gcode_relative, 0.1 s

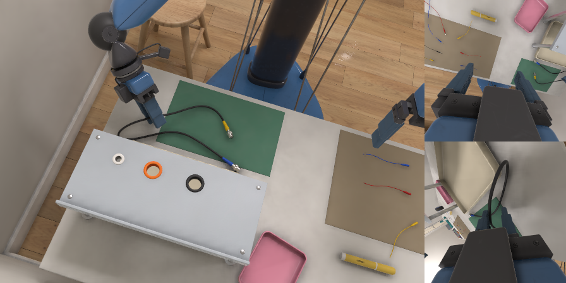R 476 -333 845, 40 50 -77, -47 -60 -64, 28. L 535 136 1077, 18 -3 -98, 0 -100 3, 94. Camera 837 -203 1613, -40 1 -92, -18 98 9

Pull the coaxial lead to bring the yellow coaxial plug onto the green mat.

T1 G91 G1 X-4.0 Y-4.9 Z10.4 A0.0 B0.0 C0.0 S34.0
